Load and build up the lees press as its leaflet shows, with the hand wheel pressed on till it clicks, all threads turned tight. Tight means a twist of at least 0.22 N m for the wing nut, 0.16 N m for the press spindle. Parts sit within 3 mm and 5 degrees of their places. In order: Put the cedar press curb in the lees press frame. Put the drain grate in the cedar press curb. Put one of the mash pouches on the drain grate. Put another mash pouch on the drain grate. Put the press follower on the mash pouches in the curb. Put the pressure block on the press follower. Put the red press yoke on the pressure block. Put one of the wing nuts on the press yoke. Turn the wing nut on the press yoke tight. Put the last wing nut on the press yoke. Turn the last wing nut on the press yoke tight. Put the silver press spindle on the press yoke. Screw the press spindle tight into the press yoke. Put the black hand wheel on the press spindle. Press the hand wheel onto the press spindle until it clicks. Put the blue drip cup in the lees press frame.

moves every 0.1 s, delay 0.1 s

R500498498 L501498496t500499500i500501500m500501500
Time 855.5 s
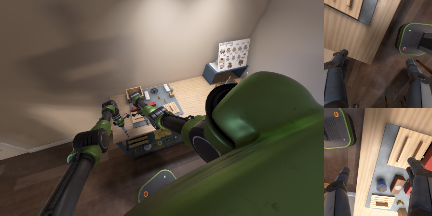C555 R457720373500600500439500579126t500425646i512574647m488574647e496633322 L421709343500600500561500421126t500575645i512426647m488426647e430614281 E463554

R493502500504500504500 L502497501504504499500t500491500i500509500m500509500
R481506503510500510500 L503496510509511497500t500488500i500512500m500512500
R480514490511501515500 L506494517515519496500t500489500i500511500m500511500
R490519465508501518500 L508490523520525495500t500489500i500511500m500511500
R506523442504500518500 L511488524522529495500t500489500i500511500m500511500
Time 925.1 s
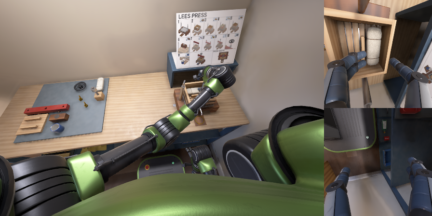C561 R548708262496597524485475596126t500425646i512574647m488574647e570629184 L559633367495595532486468594055t500537645i512465647m488465647e502619281 E491560

L493430496499498499500
L477433489495493498500
L458446480490488497500
L440468473486483496500
L429485468485481494500
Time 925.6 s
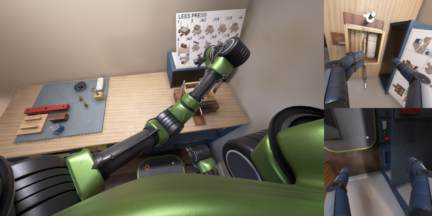C561 R548708262496597524485475596126t500425646i512574647m488574647e570629184 L550607363496597525477475594062t500540645i512461647m488461647e505610286 E491560

L424497464493482494500
L422502462503485495500
L423505460510487497500
L423507460513486500500
L423508460513483503500
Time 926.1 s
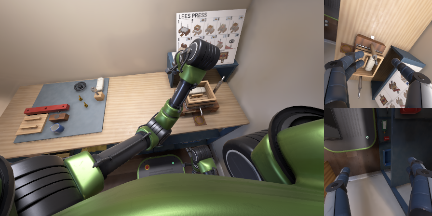C561 R548708262496597524485475596126t500425646i512574647m488574647e570629184 L517606347500597524453478586062t500540645i512461646m488461647e493624285 E491560

L423509461511481506500
L424510462509479507500
L424511462507477508500
L424512463505475509500
L424512463503474509500
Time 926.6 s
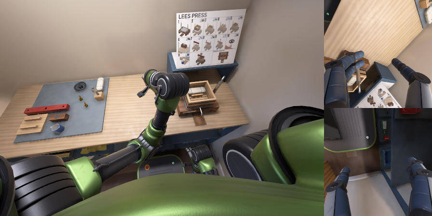C561 R548708262496597524485475596126t500425646i512574647m488574647e570629184 L484610330483591537433462563062t500540645i512461646m488461647e480641272 E491560

L424512464502474509500
L424512464501474508500
L425512465500474507500
L426512468499474506500
L427512480499476503500
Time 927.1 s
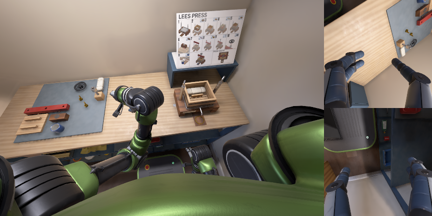C561 R548708262496597524485475596126t500425646i512574647m488574647e570629185 L450615314461588528418453533062t500540645i512461646m488461647e466651263 E491560

L427512492499477500500
L422512499499478497500
L416512499499478495500
L410512491499478494500
L406511481500477494500
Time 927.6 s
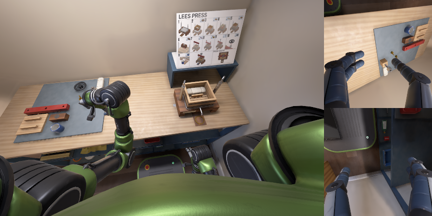C561 R548708262496597524485475596126t500425646i512574647m488574647e570629184 L416620310458590512410457504062t500540645i512461646m488461647e450653262 E491560

L406511467500476494500
L409511456501476494500
L417512446501476495500
L425512438501477495500
L436511429502477496500
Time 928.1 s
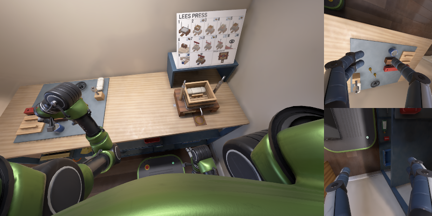C561 R549708262496597524485475596126t500425646i512574647m488574647e571629184 L378626293466594498410467471062t500540645i512461646m488461647e432653261 E491560

L443511425503477496500
L441511434504476496500
L434512448505475495500
L428512459505474496500
L429511465504475496500
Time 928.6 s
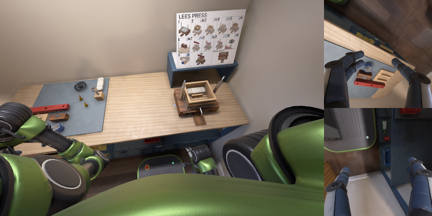C561 R548708262496597524485475596126t500425646i512574647m488574647e571629185 L350631266476597494424478439062t500540645i512461646m488461647e418653253 E491560

L442509471503479498500
L458506478502484499500
L477503487501490500500
L490501494
hold
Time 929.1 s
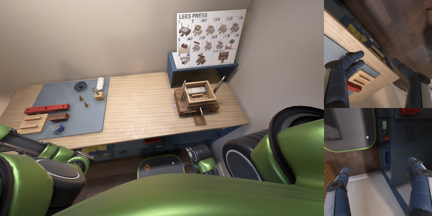C561 R549708262496597524485475596126t500425646i512574647m488574647e571629185 L330634256482598493442483420062t500540645i512461646m488461647e403647251 E491560

hold
hold
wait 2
L502499501
L503499501
hold
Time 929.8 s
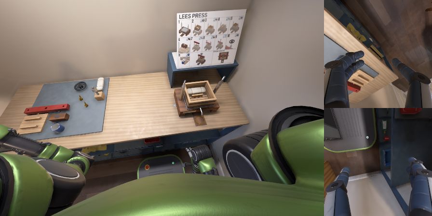C561 R549708262496597524485475596126t500425646i512574647m488574647e571629185 L330634255482598492442483420062t500540645i512461646m488461647e402647251 E491560

hold
hold
hold
B499500495
B497501486
B495503475
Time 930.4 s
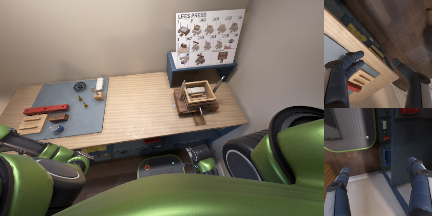C561 R549708262496597524485475596126t500425646i512574647m488574647e571629185 L330634255482598492442483420062t500540645i512461646m488461647e403647250 E491560

B494504465
B492505455
B490506447
B489507439
B488507433
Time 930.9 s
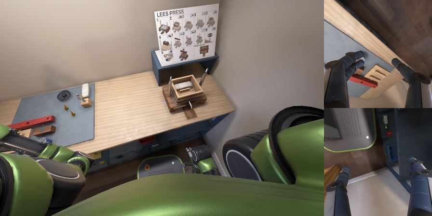C561 R549708262496597524485475596126t500425646i512574647m488574647e572629187 L330634255482598492442483420062t500540645i512461646m488461647e402647249 E491560

L501500500 B487508428
B486509425
B486509422
B486508422
B486508423
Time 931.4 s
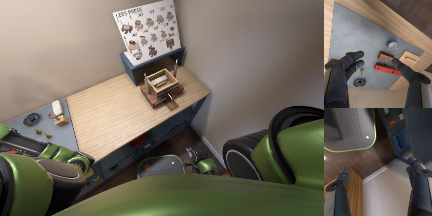C561 R549708262496597524485475596126t500425646i512574647m488574647e572629188 L330634256482598492442483420062t500540645i512461646m488461647e402647249 E491560

B487509426
B487508430
B488507435
B490506442
B491506450
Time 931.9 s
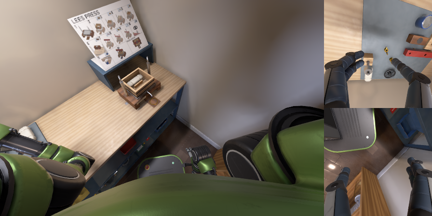C561 R549708262496597525485475596126t500425646i512574647m488574647e572629187 L330634256482598492442483420062t500540645i512461646m488461647e402647250 E491560

B492504459
B494503469
B496502480
B498501490
hold
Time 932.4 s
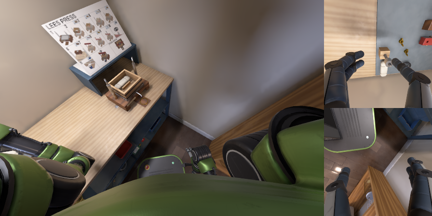C561 R549708262496597525485475596126t500425646i512574647m488574647e571629185 L330634256482598492442483420062t500540645i512461646m488461647e403647251 E491560

hold
hold
hold
L486499502501499498500
L470500506502499495500
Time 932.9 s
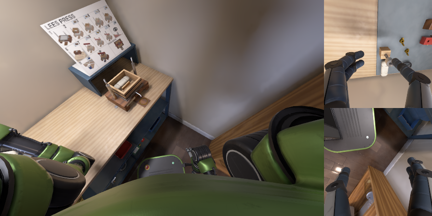C561 R549708262496597524485475596126t500425646i512574647m488574647e571629185 L330634256482598492442483420062t500540645i512461646m488461647e403647251 E491560

L449500510504498491500
L436501512505497489500
L427501513505496489500
L425501514505496492500
L426502514503496495500
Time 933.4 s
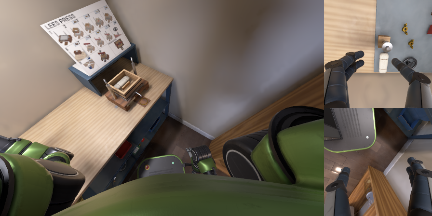C561 R549708262496597524485475596126t500425646i512574647m488574647e571629185 L305635260497600497445496417062t500540645i512461646m488461647e384634254 E491560

L430506514502496498500
L442519512501497500500
L457533509501498501500
L476544505
L489548502501499502500
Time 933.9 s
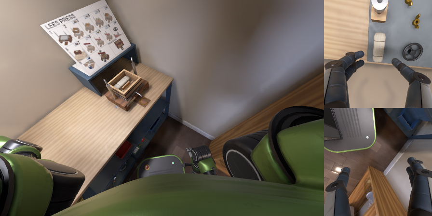C561 R549708262496597524485475596126t500425646i512574647m488574647e571629184 L279644265502600499449500414062t500540645i512461646m488461647e367612257 E491560

L498544501
L501535500
L501520500
L501509500
hold
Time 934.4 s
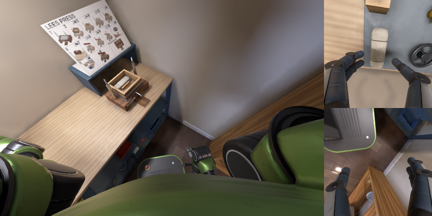C561 R549708262496597524485475596126t500425646i512574647m488574647e571629184 L277659266500600500449500414062t500540645i512461646m488461647e368614256 E491560

hold
hold
L500514499
L500529499
L501537499
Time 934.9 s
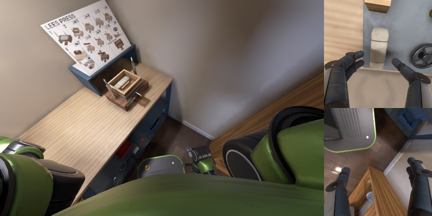C561 R549708262496597524485475596126t500425646i512574647m488574647e571629185 L276663266500600500449500414062t500540645i512461647m488461647e368614256 E491560

L501532499500501501500
L501520499
L501509500500500501500
hold
L501499500
